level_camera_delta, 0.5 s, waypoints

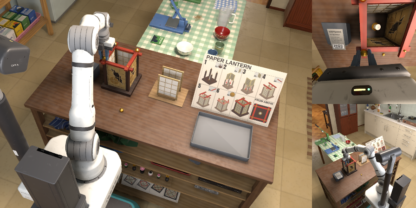R -199 1058 1195, 0 100 0, 96 0 -27, 20. Base. Camera 1282, 5 76 64, 100 -6 0

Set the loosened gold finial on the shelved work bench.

R501499500500614500511 B500500500
